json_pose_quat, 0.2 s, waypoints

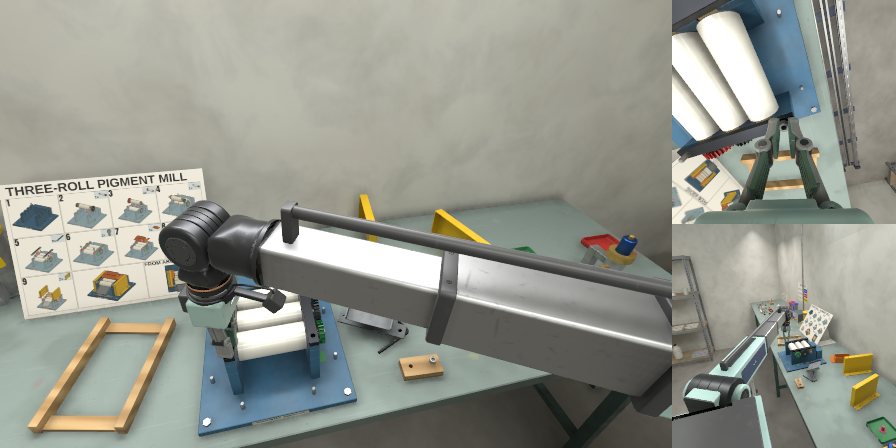R 758 -410 143, 1 0 -100, 30 95 0, 10. Base. Camera 666 -21 648, -19 -79 -58, -98 22 1
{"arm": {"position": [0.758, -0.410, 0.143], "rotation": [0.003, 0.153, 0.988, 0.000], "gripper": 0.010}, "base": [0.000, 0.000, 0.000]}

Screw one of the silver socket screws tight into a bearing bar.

{"arm": {"rotation": [0.003, 0.048, 0.999, 0.000], "gripper": 0.026}}
